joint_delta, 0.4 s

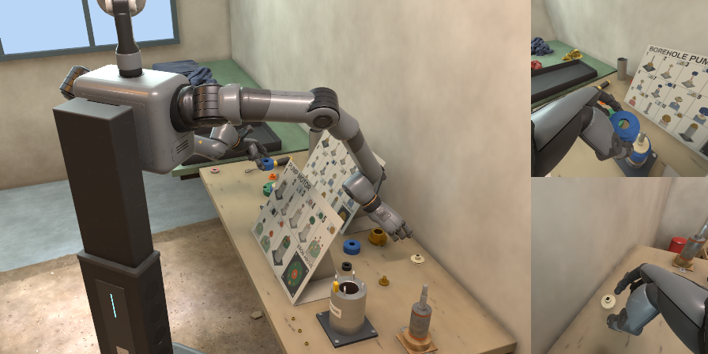R joints 61 78 -121 66 -122 39 -1, 424 -689 888, 51 -25 -82, -58 -81 -12, 23, tips 17 19 123, 26 74 125, 6 44 75, -13 40 67. L joints 45 21 -80 94 3 -62 129, 525 -156 981, 11 -58 -81, -96 -28 7, 34, tips 16 -12 123, 26 -79 125, 6 -45 64, -13 -42 57. Torso joints 816. Base. Camera -1019 -917 1857, 79 39 -48, 43 -90 -2

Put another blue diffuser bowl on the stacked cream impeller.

R397430514338544392454499t500500500i500500500m500500499r500500500 L500501500501500501500485t502487499i499514498m500500500r500501501 B500500500
